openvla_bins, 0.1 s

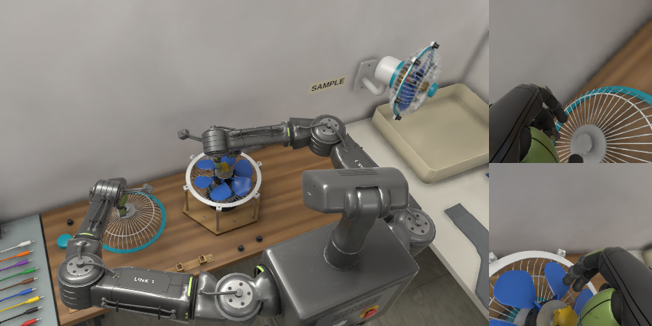R -68 -8 1369, -6 64 77, 33 -72 62, 49, tips 14 13 125, 24 77 125, 6 77 125, -10 40 66, -21 39 59. L -373 127 1357, -6 65 75, 20 75 -63, 25, tips 16 -19 107, 16 -75 108, 6 -43 74, -10 -40 66, -21 -39 59. Base. Camera 1222, 6 -65 -76

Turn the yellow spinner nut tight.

132 123 134 128 121 121 123 128 128 128 128 128 128 128 128 128 128 128 128 128 128 128 127 128 128 128 128 128 68 128 128 128 128 128 128 128 128 128 128 128 128 128 128 128 128 128 128
